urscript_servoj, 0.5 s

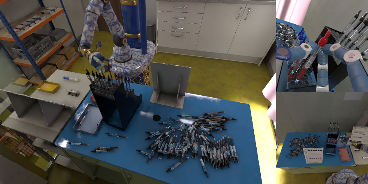R joints 15 12 8 127 102 78 -52, 506 183 330, 41 91 1, 91 -41 3, 7, tips 0 -18 146, 7 6 147, -6 5 147. Torso joints 464. Base. Camera 1039 642 858, -60 -33 -73, -41 91 -7
servoj([0.2674, 0.2054, 0.1466, 2.2120, 1.7835, 1.3563, -0.9007])
rq_move(243)
set_thumb([0.000, -0.018, 0.146])
set_index([0.007, 0.006, 0.147])
set_middle([-0.006, 0.005, 0.147])
set_torso([0.464])
set_base([0.000, 0.000, 0.0000])

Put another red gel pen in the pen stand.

servoj([0.2545, 0.2131, 0.1549, 2.2259, 1.8031, 1.3369, -0.9170])
rq_move(255)
set_thumb([0.000, -0.011, 0.144])
set_index([-0.001, -0.001, 0.142])
set_middle([0.000, 0.000, 0.142])
